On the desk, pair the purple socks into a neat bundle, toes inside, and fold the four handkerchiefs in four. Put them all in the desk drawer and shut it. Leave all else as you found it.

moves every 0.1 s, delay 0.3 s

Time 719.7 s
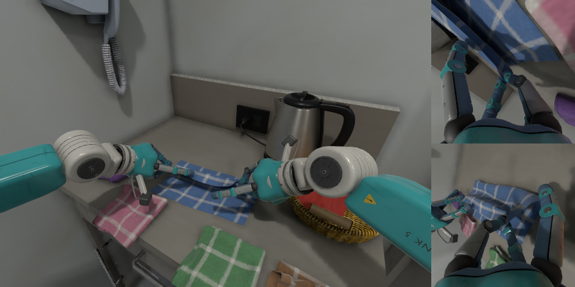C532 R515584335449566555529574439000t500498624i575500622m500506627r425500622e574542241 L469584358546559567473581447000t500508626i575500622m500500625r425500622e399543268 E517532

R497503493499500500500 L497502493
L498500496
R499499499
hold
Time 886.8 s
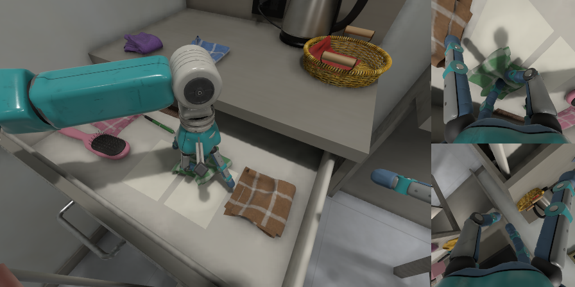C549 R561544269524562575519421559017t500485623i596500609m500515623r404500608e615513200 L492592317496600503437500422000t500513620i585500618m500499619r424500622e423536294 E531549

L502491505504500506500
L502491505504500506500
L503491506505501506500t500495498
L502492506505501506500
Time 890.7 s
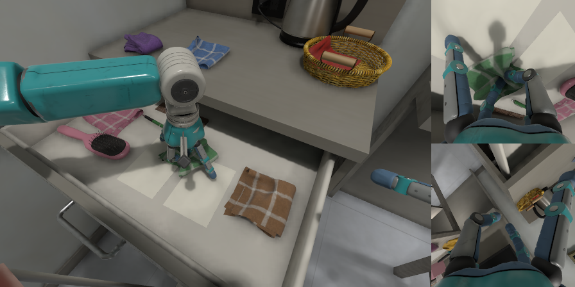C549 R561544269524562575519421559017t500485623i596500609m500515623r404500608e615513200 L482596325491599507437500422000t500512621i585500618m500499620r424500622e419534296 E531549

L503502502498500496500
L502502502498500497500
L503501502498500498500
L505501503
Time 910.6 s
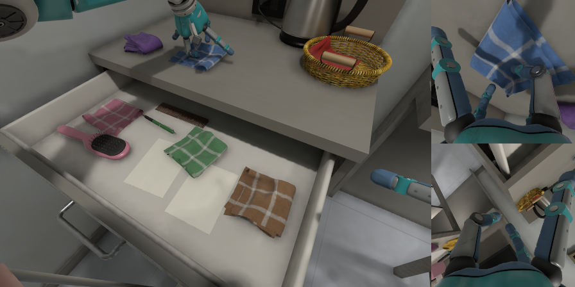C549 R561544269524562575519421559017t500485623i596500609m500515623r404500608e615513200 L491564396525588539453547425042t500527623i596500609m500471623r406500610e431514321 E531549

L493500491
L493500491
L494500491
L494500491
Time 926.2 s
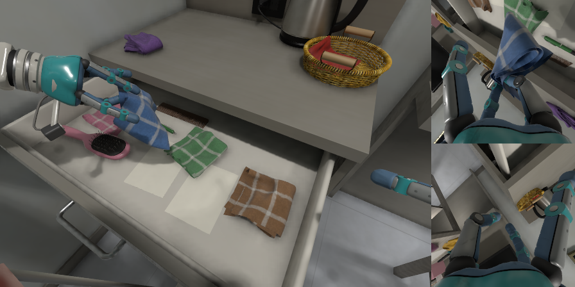C549 R561544269524561575519421559017t500485623i596500609m500515623r404500608e615513200 L460557331583548527454588485000t500504624i575500622m500492628r424500622e364489287 E531549

L508499487501512503500
L509498487501511502500
L509498487501511502500
L509498486500511503500
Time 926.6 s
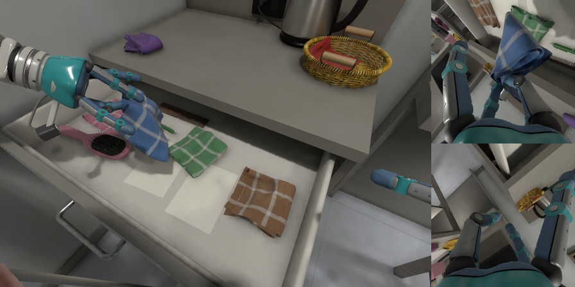C549 R561544269524561575519421559017t500485623i596500609m500515623r404500608e615513200 L464557326585551513449586495000t500504624i575500622m500492628r424500622e367483296 E531549

L510498486500511503500
L510498487501511502500
L510499486501512502500
L511499486501512503500
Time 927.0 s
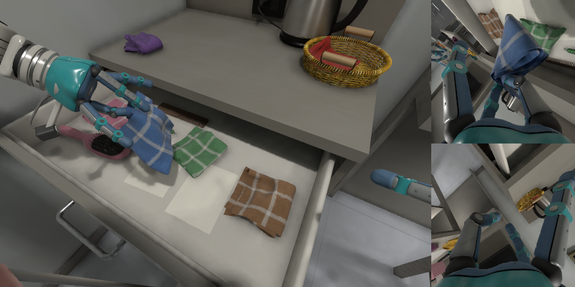C549 R561544269524561575519421559017t500485623i596500609m500515623r404500608e615513200 L467557320584554501446584503000t500504624i575500622m500492628r424500622e371479303 E531549

L511498487501511503500
L511499487501511502500t500484490
L511499486501510502500
L511499486501509502500
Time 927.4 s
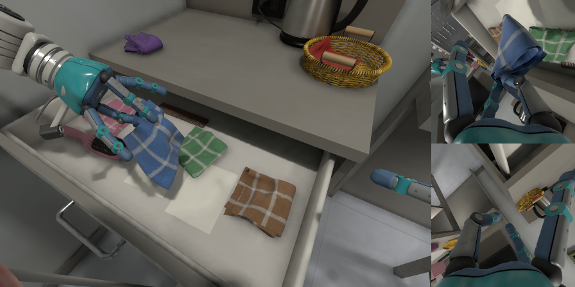C549 R561544269524562575519421559017t500485623i596500609m500515623r404500608e615513200 L473557313581558486444582515000t500504624i575500622m500492628r424500622e377476311 E531549

L511500486502509501500
L512501485502509501500
L512502485502509501500
L512502486502509501500
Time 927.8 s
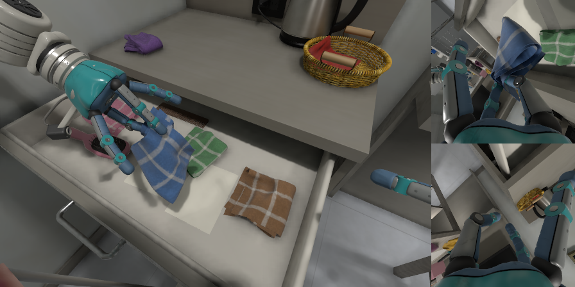C549 R561544269524562575519421559017t500485623i596500609m500515623r404500608e615513200 L477557307576560476445580525000t500504624i575500622m500492628r424500622e384474317 E531549

L513503486502508501500
L513503485502508501500
L513503486501508501500
L512502487501507501500
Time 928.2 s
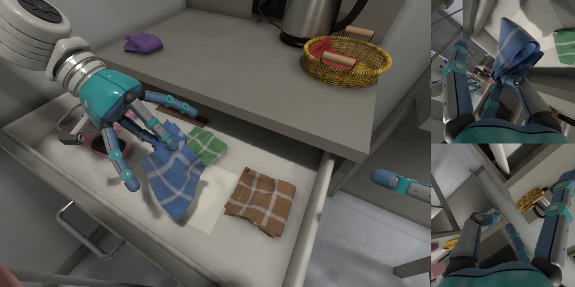C549 R561544269524562575519421559017t500485623i596500609m500515623r404500608e615513200 L483558300571562468448578535000t500504624i575500622m500492628r424500622e392474323 E531549

L510502489502506501500
L507502492501505500500
L504501495501503500500
L502499497
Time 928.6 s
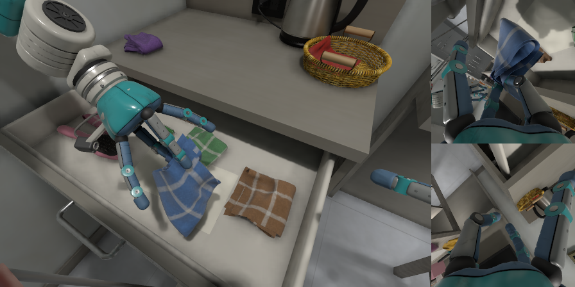C549 R561544269524562575519421559017t500485623i596500609m500515623r404500608e615513200 L488560295567564461451577541000t500504624i575500622m500492628r424500622e402475329 E531549

hold
hold
hold
hold
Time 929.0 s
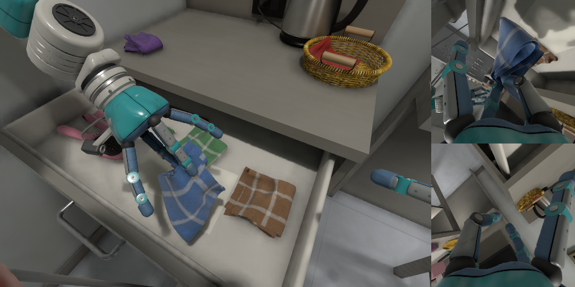C549 R561544269524562575519421559017t500485623i596500609m500515623r404500608e615513200 L490561292565564459453576545000t500504624i575500622m500492628r424500622e407475331 E531549

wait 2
L499500500
L500502500
L500504500
L500504499500501500500
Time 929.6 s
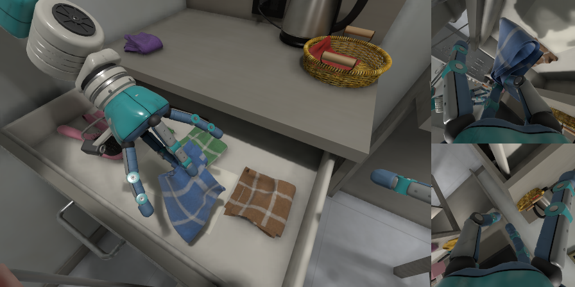C549 R561544269524562575519421559017t500485623i596500609m500515623r404500608e615513200 L490561292565564459453576545000t500504624i575500622m500492628r424500622e407475331 E531549

L500504499
L500504500
L499504500501500501500
L499504500
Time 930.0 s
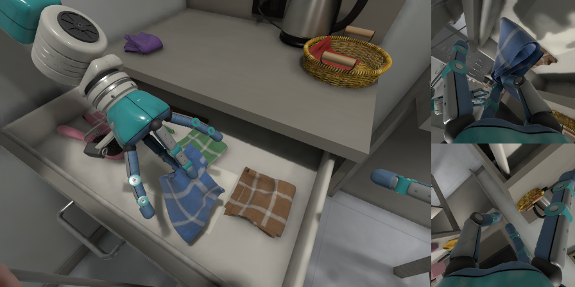C549 R561544269524562575519421559017t500485623i596500609m500515623r404500608e615513200 L490563292564565459453576545000t500504624i575500622m500492628r424500622e407477331 E531549

L500504500
L500505500
L500505500501501500500
L499504500
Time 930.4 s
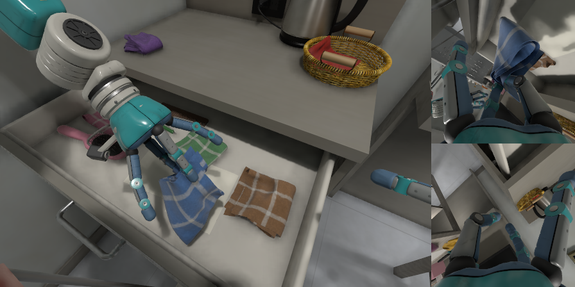C549 R561544269524562575519421559017t500485623i596500609m500515623r404500608e615513200 L490565292564565459452575546000t500504624i575500622m500492628r424500622e408478331 E531549

L499504500
L499504501
L499504501501500501500
L499504501
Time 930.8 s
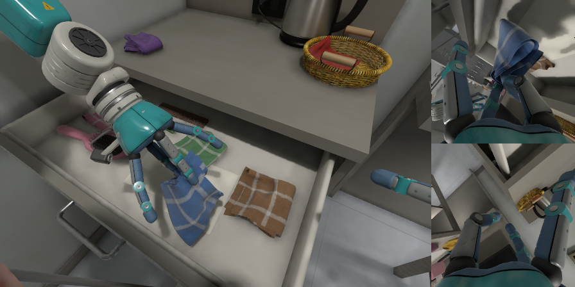C549 R561544269524562575519421559017t500485623i596500609m500515623r404500608e615513200 L490568293563566459453575547000t500504624i575500622m500492628r424500622e409480331 E531549

L499504501
L499504501
L499504502501500500500
L499504502
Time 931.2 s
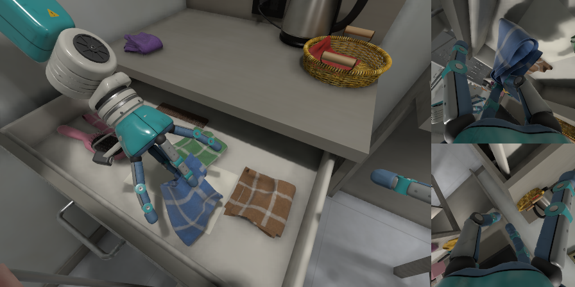C549 R561544269524562575519421559017t500485623i596500609m500515623r404500608e615513200 L490570293563567460452574548000t500504624i575500622m500492628r424500622e409481331 E531549

L498503503
L498503503500500501500
L498502504
L498502504
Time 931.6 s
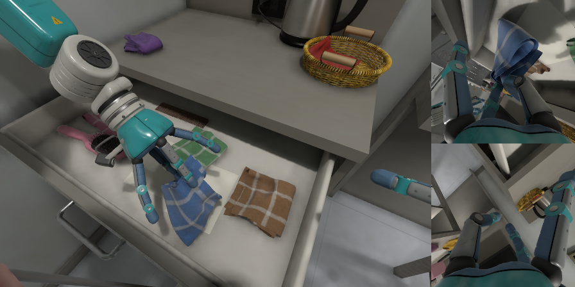C549 R561544269524562575519421559017t500485623i596500609m500515623r404500608e615513200 L489573294563567460452573548000t500504624i575500622m500492628r424500622e409483330 E531549

L497502504
L498502503501500500500
L498502503
L497502504
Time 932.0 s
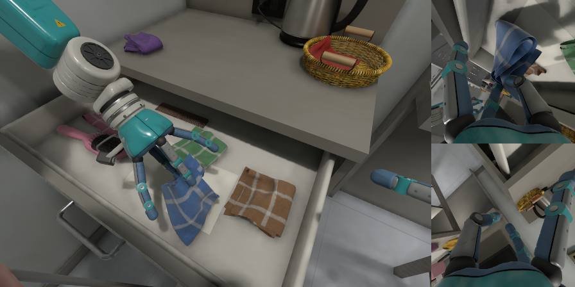C549 R561544269524562575519421559017t500485623i596500609m500515623r404500608e615513200 L488574296562568460451573548000t500504624i575500622m500492628r424500622e409484330 E531549

L497502504500500501500
L498501504
L499501504
L497502504
